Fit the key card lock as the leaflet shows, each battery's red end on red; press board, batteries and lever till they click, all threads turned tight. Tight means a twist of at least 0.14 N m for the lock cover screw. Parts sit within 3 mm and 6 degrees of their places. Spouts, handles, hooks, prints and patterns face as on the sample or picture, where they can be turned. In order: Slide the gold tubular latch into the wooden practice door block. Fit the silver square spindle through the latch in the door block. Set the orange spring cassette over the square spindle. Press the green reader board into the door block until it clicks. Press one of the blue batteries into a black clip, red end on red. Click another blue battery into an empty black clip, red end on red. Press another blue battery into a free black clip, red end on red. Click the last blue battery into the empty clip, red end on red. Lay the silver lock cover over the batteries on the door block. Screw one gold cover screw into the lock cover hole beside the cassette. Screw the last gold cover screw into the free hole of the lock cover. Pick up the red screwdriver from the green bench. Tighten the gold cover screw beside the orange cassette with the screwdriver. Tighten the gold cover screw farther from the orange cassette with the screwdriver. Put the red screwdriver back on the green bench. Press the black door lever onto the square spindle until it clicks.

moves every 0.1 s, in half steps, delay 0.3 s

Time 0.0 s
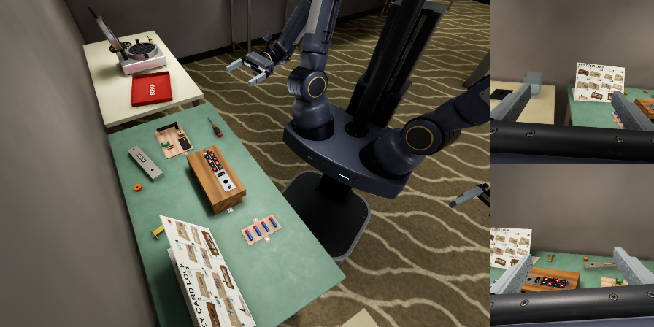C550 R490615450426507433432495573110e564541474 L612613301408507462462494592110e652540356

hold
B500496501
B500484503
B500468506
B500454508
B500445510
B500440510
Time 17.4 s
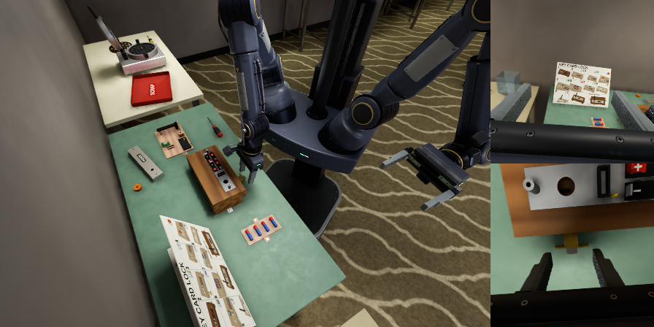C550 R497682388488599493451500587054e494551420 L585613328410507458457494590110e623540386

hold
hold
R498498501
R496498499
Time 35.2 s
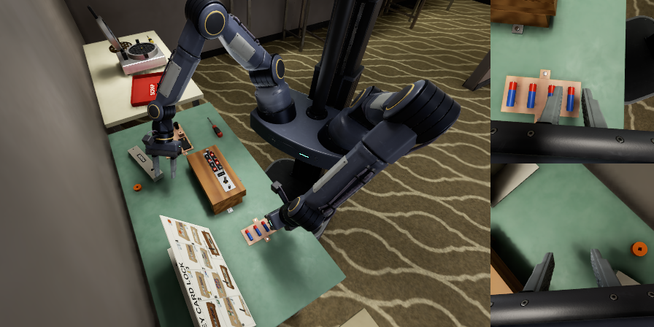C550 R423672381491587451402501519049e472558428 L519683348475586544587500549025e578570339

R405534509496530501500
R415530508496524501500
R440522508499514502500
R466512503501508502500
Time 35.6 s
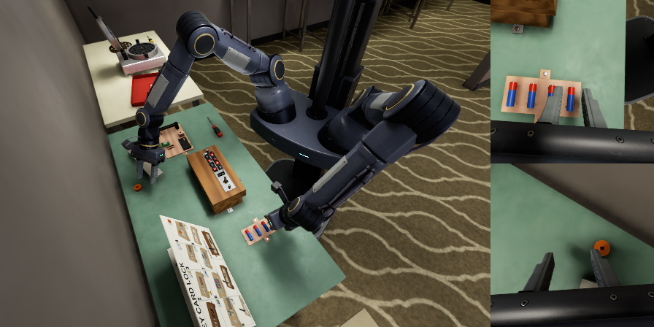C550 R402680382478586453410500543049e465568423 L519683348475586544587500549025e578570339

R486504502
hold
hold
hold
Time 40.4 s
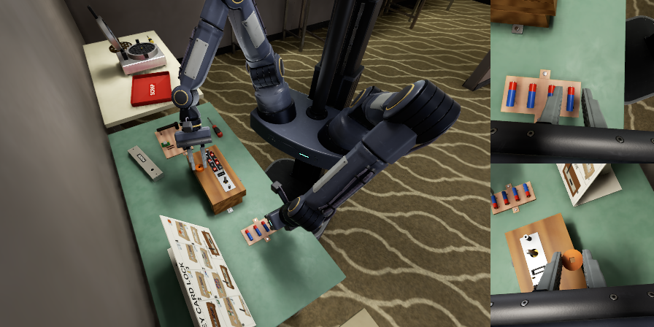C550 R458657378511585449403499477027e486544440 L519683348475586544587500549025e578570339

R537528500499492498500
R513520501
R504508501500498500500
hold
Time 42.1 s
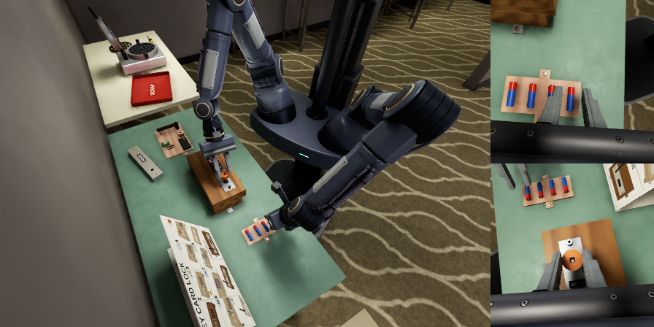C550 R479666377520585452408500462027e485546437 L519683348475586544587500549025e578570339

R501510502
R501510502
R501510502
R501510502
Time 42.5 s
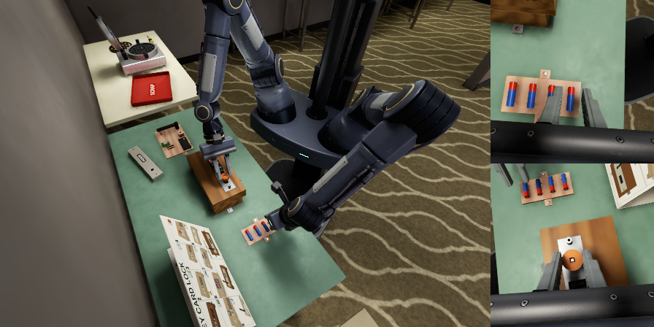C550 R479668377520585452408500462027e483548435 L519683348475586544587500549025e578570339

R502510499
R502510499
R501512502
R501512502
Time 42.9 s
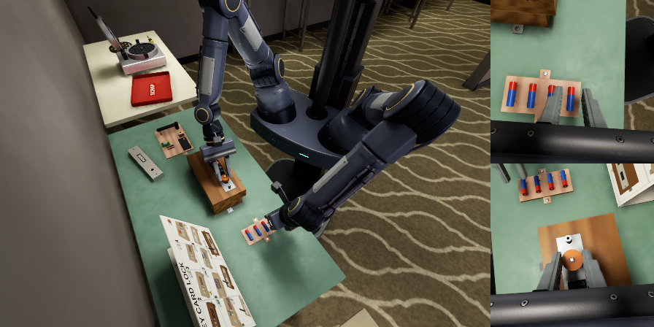C550 R479670377520585452408500462027e481549434 L519683348475586544587500549025e578570339

R501510502
R501506502
hold
hold
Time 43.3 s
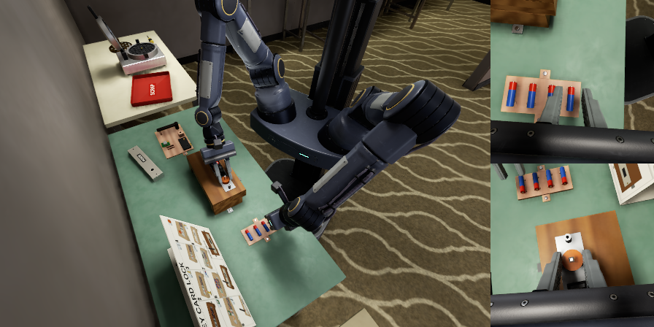C550 R479673377520585452408500462027e479551433 L519683348475586544587500549025e578570339

R501498502
hold
hold
hold
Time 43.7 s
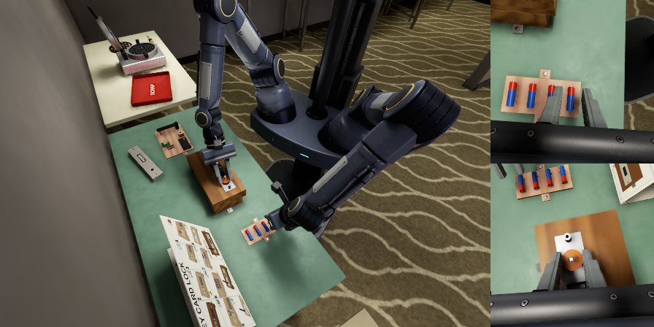C550 R479674377520585452408500462027e479551433 L519683348475586544587500549025e578570339

R502500499500500500510
R502500499500500500509
hold
R501498502
hold
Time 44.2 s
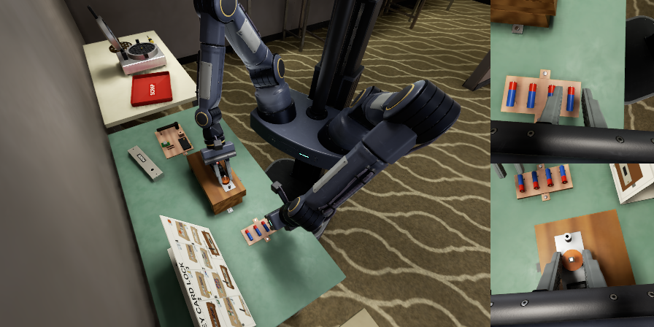C550 R479674377520585452408500462027e479551433 L519683348475586544587500549025e578570339

R501486502
R499472504
R489456513
R474448526
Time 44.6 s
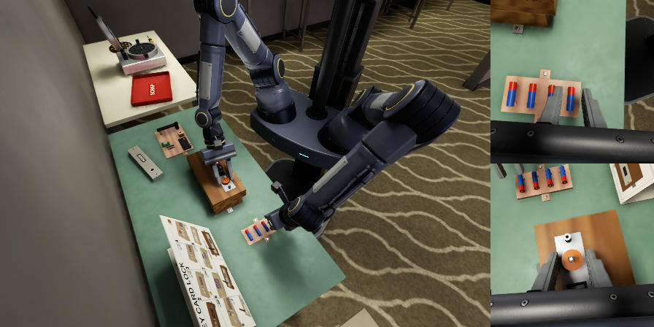C550 R479674377520585452408500462036e479551433 L519683348475586544587500549025e578570339

R452456546501498502500
R431470562501496502500
R422488572
R419500575502496499500
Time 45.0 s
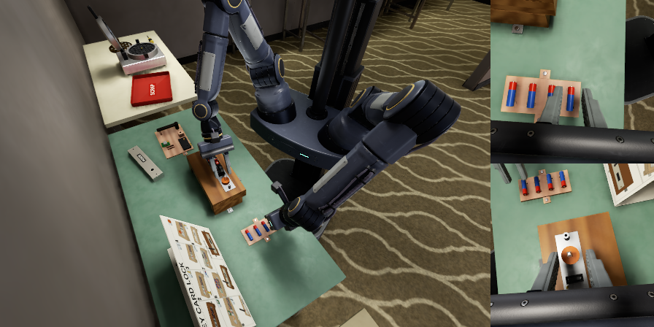C550 R476666379520585452408500462036e484546438 L519683348475586544587500549025e578570339

R419508575
R418514573502496501500
R419518575502496501500
R420520575502496501500
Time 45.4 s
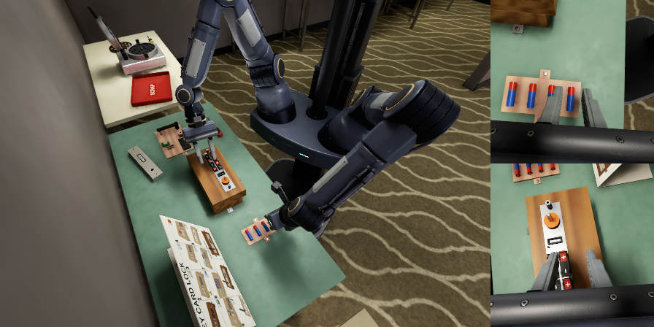C550 R461663393521586453409500460036e481545446 L519683348475586544587500549025e578570339

R422522572502496501500
R421524570502496501500e450538492
R422526572502496501500e448542493
R422528572501496502500e446548500
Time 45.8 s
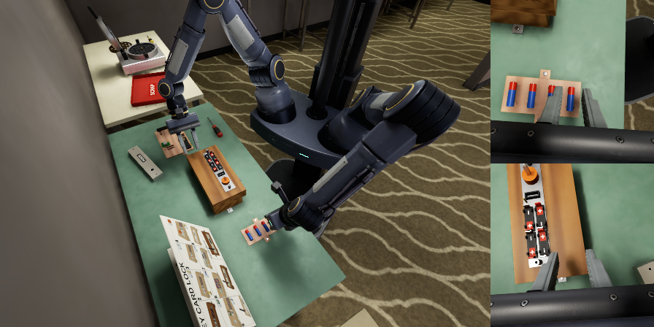C550 R444666408522586455410500457036e472550447 L519683348475586544587500549025e578570339

R423530570501496502500
R423532570502496501500
R427532567
R430532564501498502500
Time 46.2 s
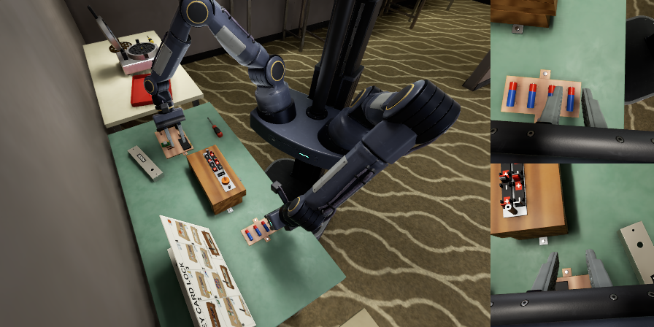C550 R428672423523587456411500454036e462558447 L519683348475586544587500549025e578570339

R445526550
R467518531
R485508514
hold
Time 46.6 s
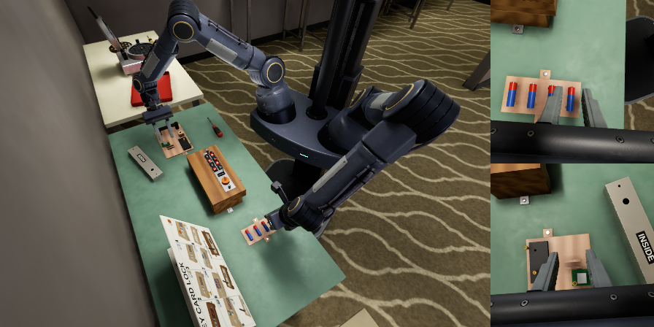C550 R412679437523588458412500452036e451570450 L519683348475586544587500549025e578570339

hold
hold
R502498501
hold
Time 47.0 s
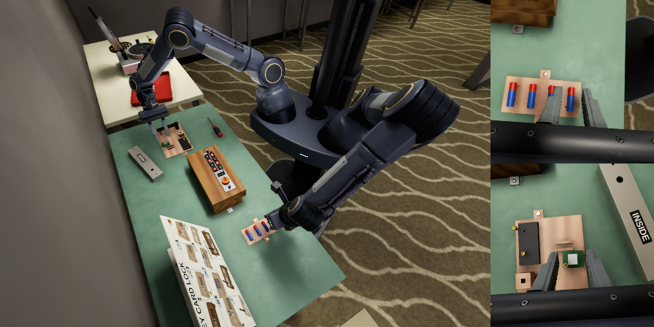C550 R407681441523588458412500452036e447574452 L519683348475586544587500549025e578570339

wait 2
R504512499500502500500
R504528499500504500500
R504538501500504500500
R502536499500504500500
R500522500
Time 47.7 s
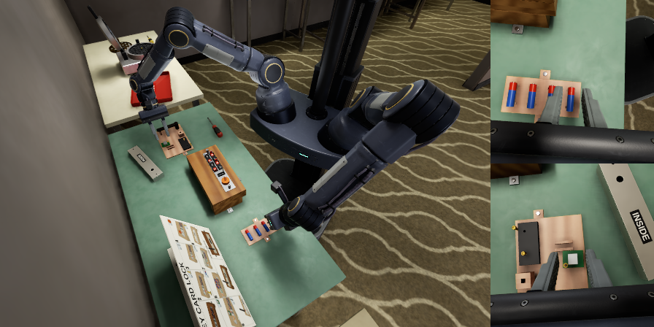C550 R407682441523588458412500452036e447575452 L519683348475586544587500549025e578570339

hold
hold
hold
hold
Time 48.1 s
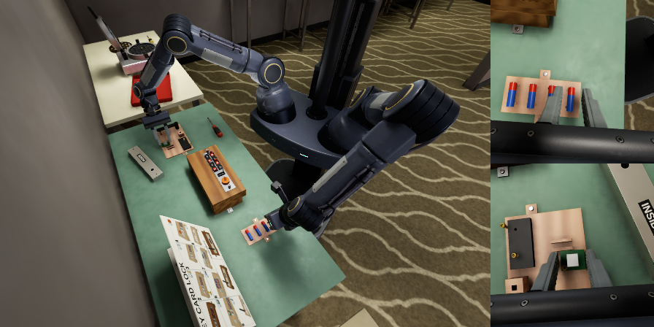C550 R407690441522588457411500455036e444579452 L519683348475586544587500549025e578570339

R502498499500500500464
hold
hold
R502498501
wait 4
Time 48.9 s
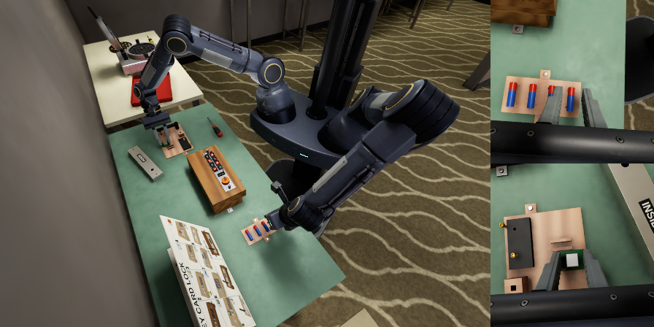C550 R407690441522588457411500455029e444579452 L519683348475586544587500549025e578570339

R502496499
R502480499
R505460497
R519434487
R535416474e548432487
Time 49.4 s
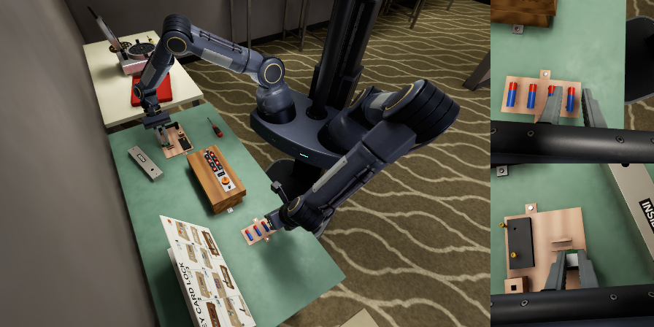C550 R407689441522588457411500455015e444579452 L519683348475586544587500549025e578570339

R553414459500498500500
R569426447
R579442438
R584454432
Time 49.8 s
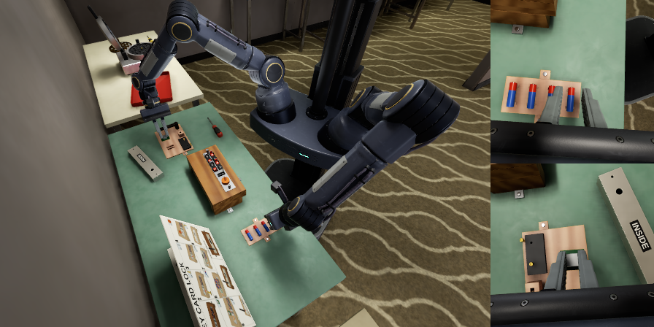C550 R412675437521588457411500455015e451569451 L519683348475586544587500549025e578570339

R587464430500498500500
R589472429
R590478427
R590484427499498498500
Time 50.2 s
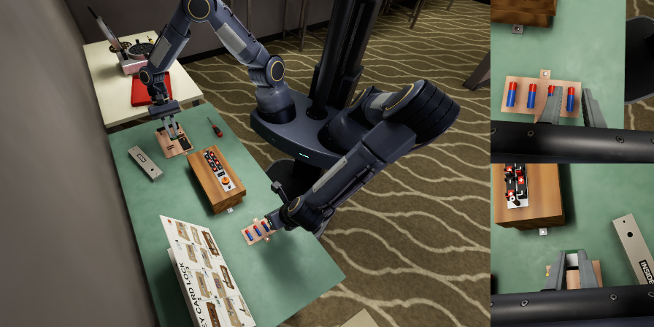C550 R428664424522588457411500454015e465555450 L519683348475586544587500549025e578570339

R592490426
R589496429500498500500
R592502426e533488477
R590508427498498501500e529494468
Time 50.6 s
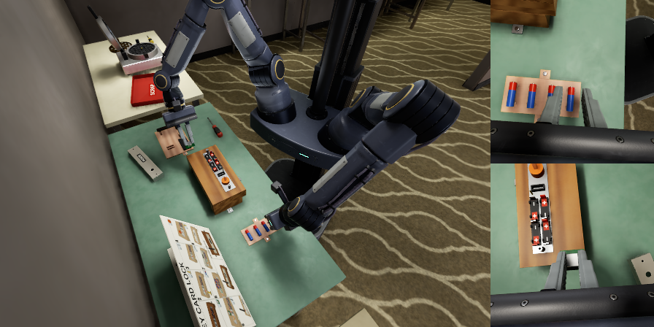C550 R446660409523588458412500453015e476547450 L519683348475586544587500549025e578570339

R587516430
R578524436
R555530457
R531530477
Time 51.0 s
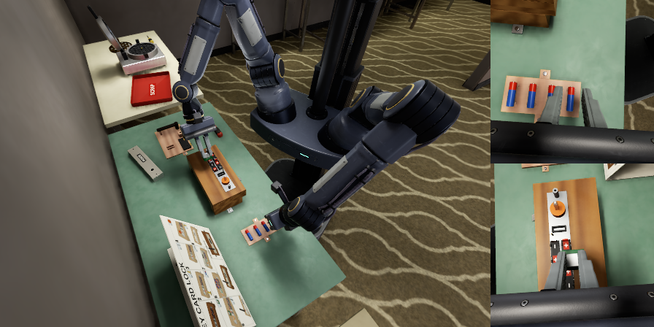C550 R465662393523588458412500452015e483544446 L519683348475586544587500549025e578570339

R513518493
R504506499
hold
hold
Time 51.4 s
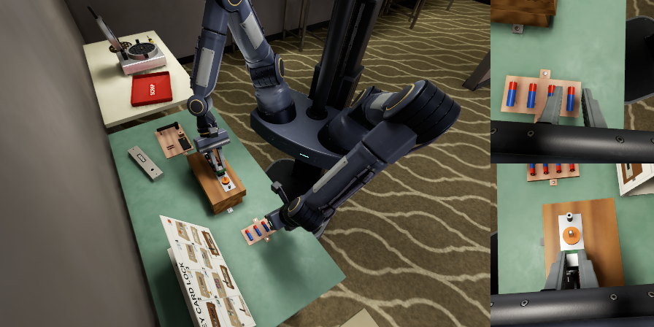C550 R474667385523588458412500452015e484546439 L519683348475586544587500549025e578570339

hold
hold
hold
R498498501
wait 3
R501502502
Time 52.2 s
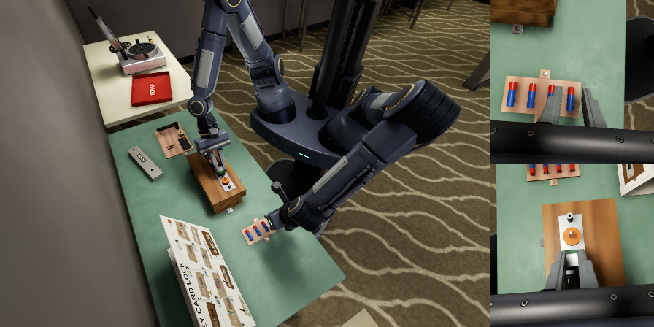C550 R475668385523588458412500452015e483547438 L519683348475586544587500549025e578570339

R501508502502498499500
R501514502
R502516501
R502518501
R502518501
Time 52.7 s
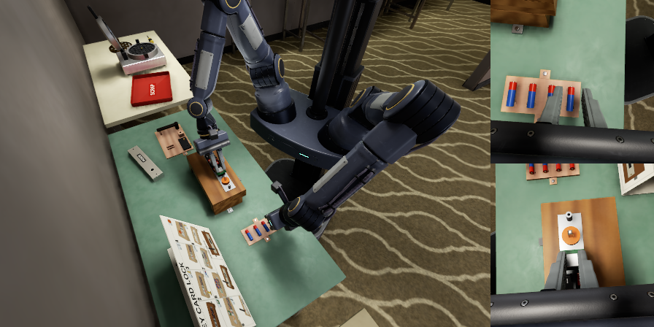C550 R474669385523588458413500451015e483547437 L519683348475586544587500549025e578570339

R501518502
R501524502
R501532502
R500538500
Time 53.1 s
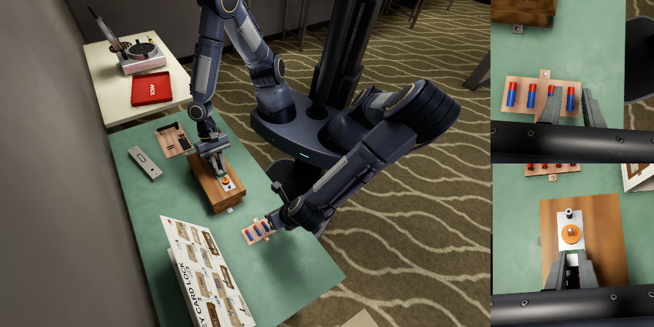C550 R475672385524588458413500451015e480549436 L519683348475586544587500549025e578570339

hold
hold
R498502499500500500500
hold
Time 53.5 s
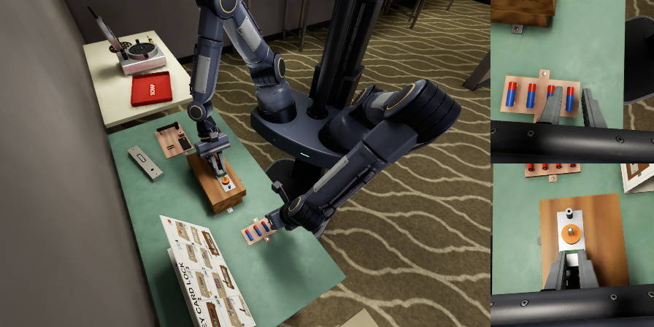C550 R475672385524587457413500451015e479550435 L519683348475586544587500549025e578570339

hold
L501496502
hold
R500500500
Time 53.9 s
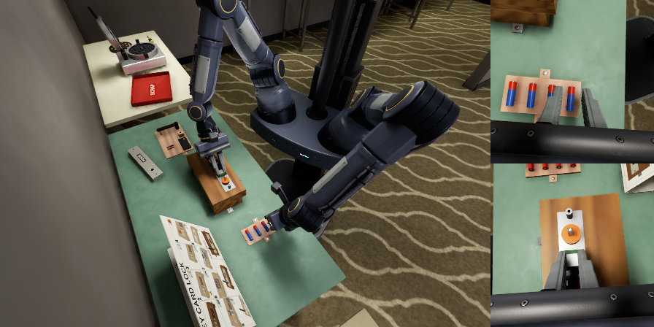C550 R475672385524587457413500451015e479550436 L519684347475586544587500549025e578571339

R500498500
R501496502
L501510502
L500526500
L500538500
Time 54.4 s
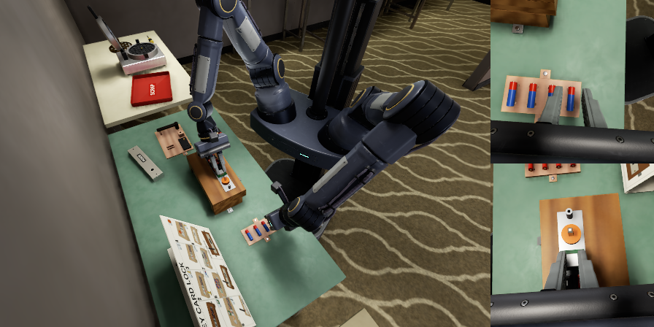C550 R475672385524587457413500451015e479549436 L519683348475586544587500549025e578570339

L502540499
L502528501
L502512501
hold
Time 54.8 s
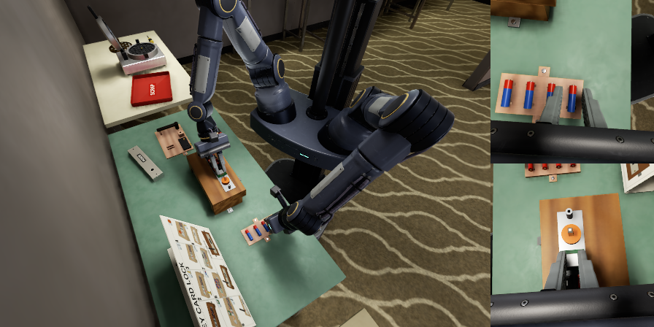C550 R475672385524587457413500451015e479549436 L519689347475586544587500549025e576573337

hold
R501498502500500500500
hold
hold
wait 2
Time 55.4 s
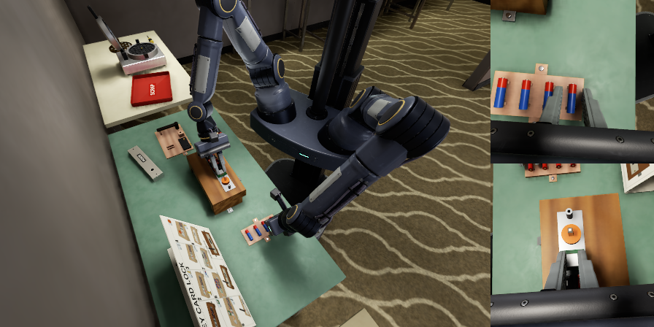C550 R475672385524587457413500451015e479549436 L519692347475586544587500549025e575576336

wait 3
R501498502500500500540 L501500502500502500475
R501498502500500500540
R501498502500500500540
R501498502500500500540 L500498500
R501498502500500500540
R501498502500500500540
R501498502500500500540
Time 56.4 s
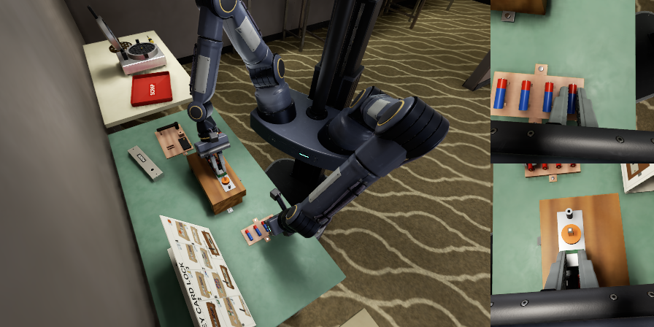C550 R475672385524587457413500451015e479549436 L519692348476586545588500548010e575576336

R501498502500500500540
R502500501500500500539
hold
hold
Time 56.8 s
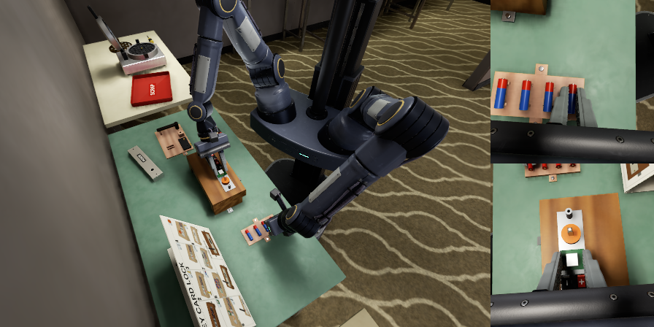C550 R474672385524587457413500451034e479549436 L519692347476586545588500548009e575576336

hold
R501498502
R501486502 L501486502
R499472502 L499468502
R482464509498498501500 L491442513
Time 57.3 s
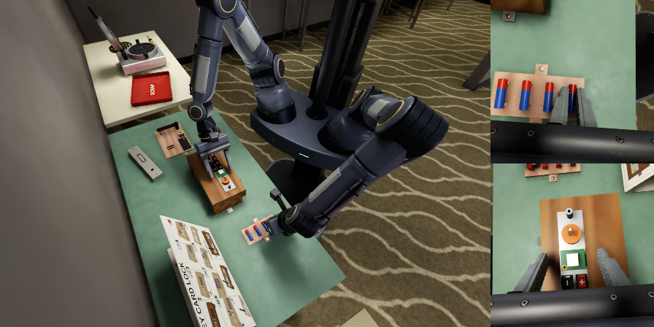C550 R475672385524587457413500451066e479549436 L519692347476586545588500548009e575576336

R457466516498496501500 L479420524
R430478525499496498500 L463416541
R411492530499494498500 L448422555
R403506532500492500500 L439440568
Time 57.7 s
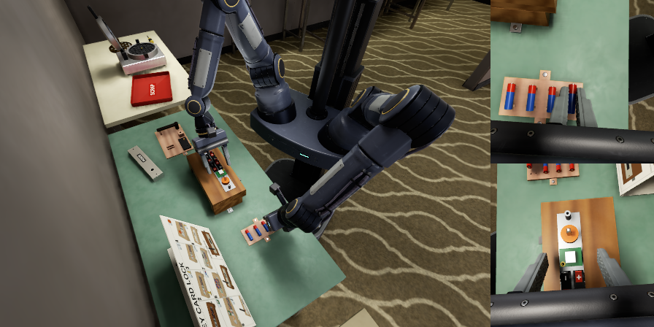C550 R472667386524587457413500450066e482547439 L518684349475586544588500548009e576572338

R399512533498490501500 L433448574
R403516532498490501500 L429462577
R403518532498490501500 L427472577
R403520532498488501500 L426480580
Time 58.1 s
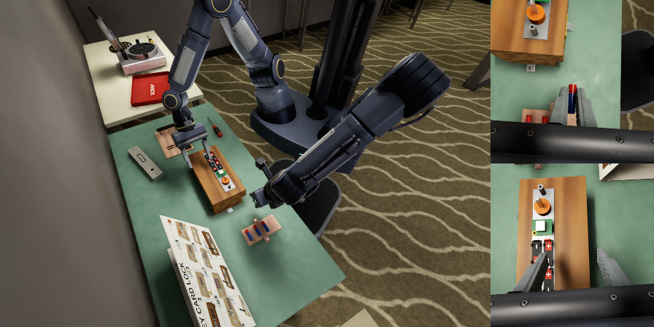C550 R456665391527587458415500447066e477549440 L508670358476586544588500548009e574562348

R407522531498488501500 L425486578
R407524531500490500500 L426494580
R405526531500490500500 L426500580
R405526531498490501500 L428510579
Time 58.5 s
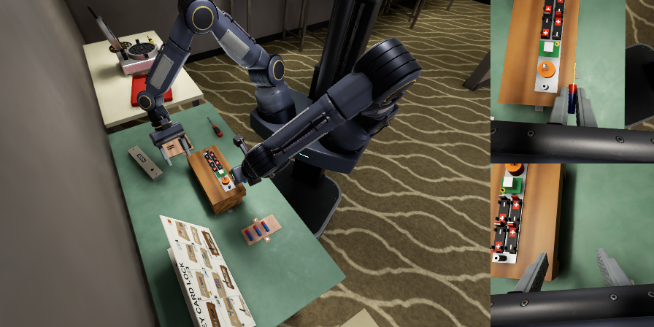C550 R433670399531586459421500439066e465558438 L491664376476586544588500548009e564559356

R407528531498492501500e444582498 L433520574
R408530528498494501500 L450526554
R414530527500494500500 L473528530
R433522522 L490518511
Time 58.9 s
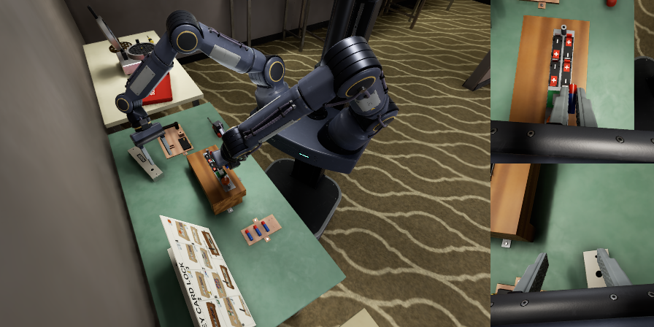C550 R413676405534586461425500434066e453572438 L476665393476586545588500548009e551562364

R456516514498498501500
R479506506499498502500
R494502502
hold
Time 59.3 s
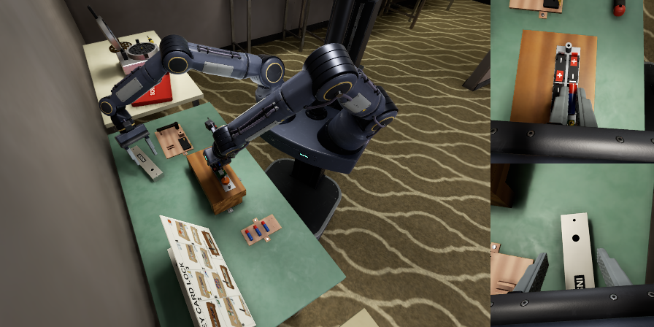C550 R398681410536585463428501431066e443589439 L470670399476586545588500548009e543567368

hold
hold
hold
hold
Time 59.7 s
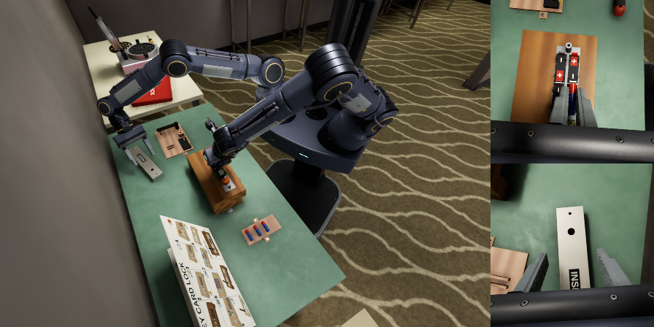C550 R395682411536585462428499430066e442593440 L470670399476586545588500548009e543567368

R504496499 L504500499
hold
L504498501
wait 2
L502502499
L502508499
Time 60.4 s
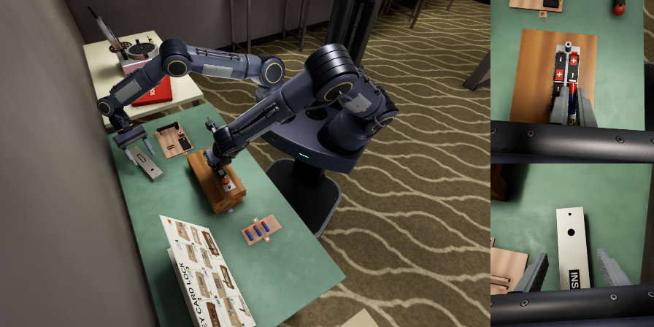C550 R395682411536585462428499430066e442592440 L470670399476586545588500548009e543567368

L502512501501498502500
L502514501
L502516501
L502516501
L502518501
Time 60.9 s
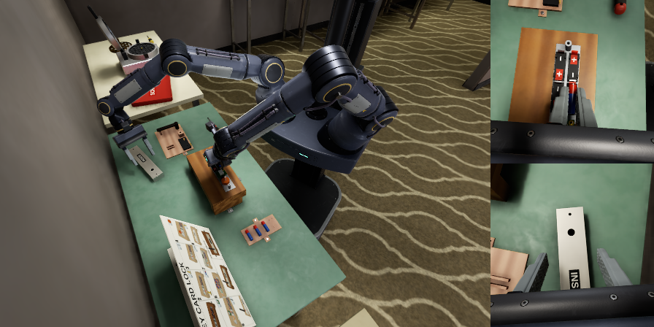C550 R395682411536585462428499430066e442592440 L470671399475586545587500548009e542567368

L502520501
Le492516492
hold
L502516501
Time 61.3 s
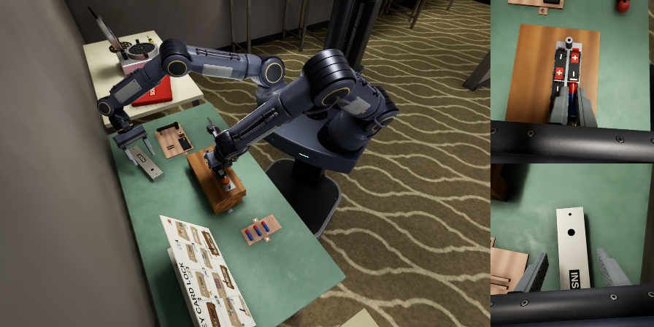C550 R395682411536585462428499430066e442592440 L470673399474586545587501549009e542569367

L502510501
L502506501
L502502501
hold
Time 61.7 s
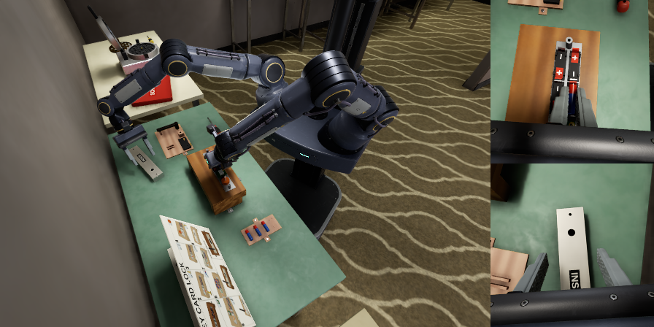C550 R395682411536585462428499430066e442593440 L470673399474586545587501549009e542569366

hold
L502498501500500500500
hold
hold
hold
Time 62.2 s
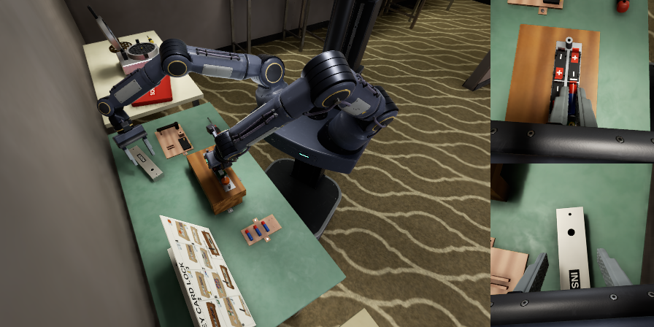C550 R395682411536585462428499430066e442592440 L470673399474586545587500549009e542569366

L502498501500500500516
hold
hold
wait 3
L502494499
